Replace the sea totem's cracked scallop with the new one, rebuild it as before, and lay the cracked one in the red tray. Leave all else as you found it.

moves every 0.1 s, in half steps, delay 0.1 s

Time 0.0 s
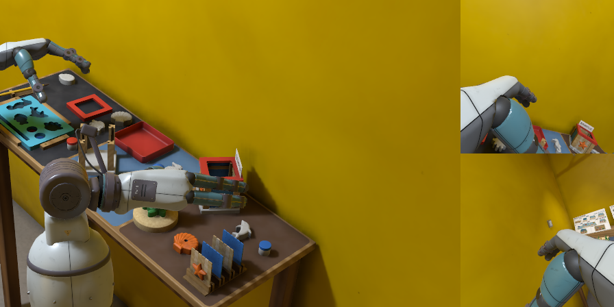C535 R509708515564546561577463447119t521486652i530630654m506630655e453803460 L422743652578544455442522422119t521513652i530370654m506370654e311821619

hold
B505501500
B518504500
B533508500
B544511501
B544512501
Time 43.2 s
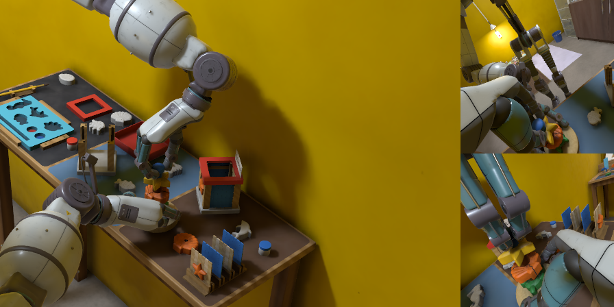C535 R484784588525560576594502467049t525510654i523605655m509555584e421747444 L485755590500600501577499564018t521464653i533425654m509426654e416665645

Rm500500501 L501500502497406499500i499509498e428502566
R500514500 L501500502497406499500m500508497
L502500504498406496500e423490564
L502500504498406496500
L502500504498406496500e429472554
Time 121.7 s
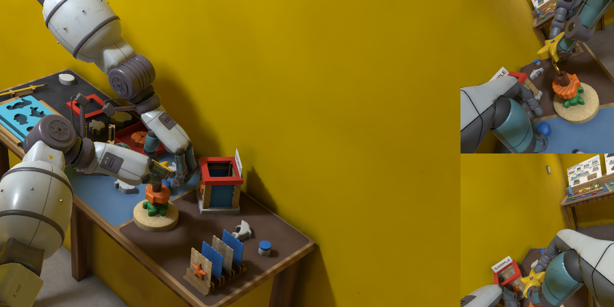C535 R483751584547559566581500442015t522532653i523581655m509555582e424747454 L488781615500600500409500542038t521471653i534413655m509413655e381665671

R497510511
L499506498
hold
hold
hold
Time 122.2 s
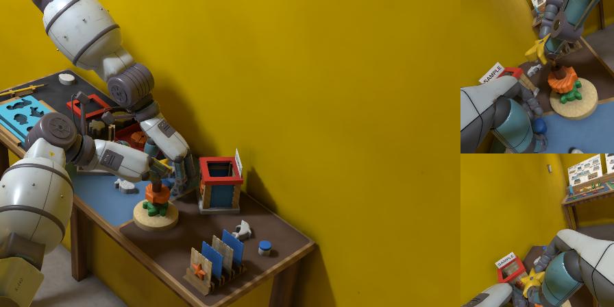C535 R483753587547559565581500442015t522532653i523581655m509555582e424748458 L488785615500600500410500543038t521471653i534413655m509413655e382667671

hold
hold
R502502499
R502506499
R500510500
R500510500
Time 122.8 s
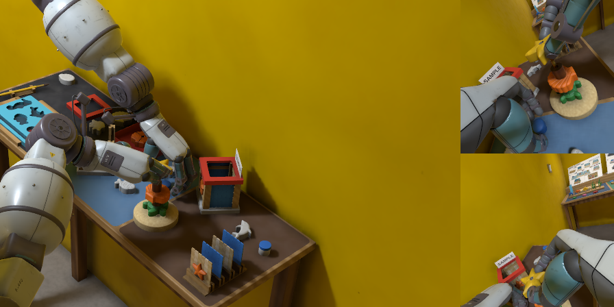C535 R483754587547559565581500442015t522532653i523581655m509555582e424748457 L488785615500600500410500543038t521471653i534413655m509413655e382667671

R500510500
R500510500
R500512500
R500512500
R500512500e502498499
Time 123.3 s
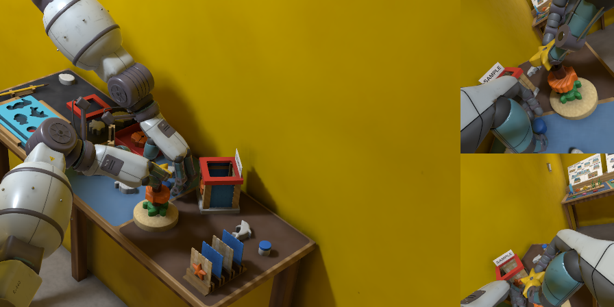C535 R483756587547559566581500442015t522532653i523581655m509555582e422749457 L488785615500600500410500543038t521471653i534413655m509413655e382667671

R500510500
R500510500
R500512500
R501512502 L500500500
R501510502
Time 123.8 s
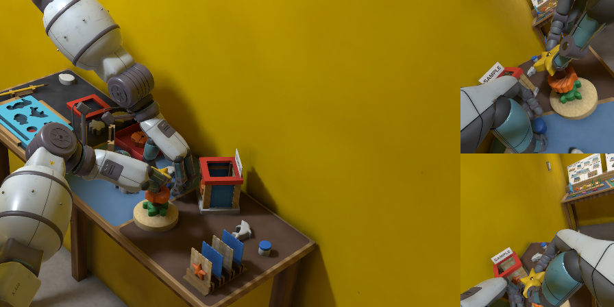C535 R483759587547559565581500442015t522532653i523581655m509555582e422749456 L488786615500600500410500543038t521471653i534413655m509413655e382667671

R500512500
R500510500
hold
hold
Rt500503499i500497499m500500501 Lt500499500i500503500m500502500
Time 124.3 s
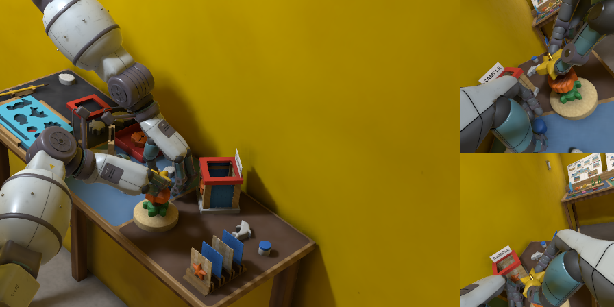C535 R483761587547559566581500442015t522532653i523581655m509555582e421749456 L488785615500600500410500543038t521471653i534413655m509413655e382667671

Rt500501500i500499500 Lt500495500i500506500m500505500
Rt500499500i500501500m500500499 Li500506500m500505500
Rm500500499 Lt500496500i500506500m500505500
Rt500499500i500501500 Lt500496500i500506500m500505500
Rt500499500i500501500 Li500506500m500505500
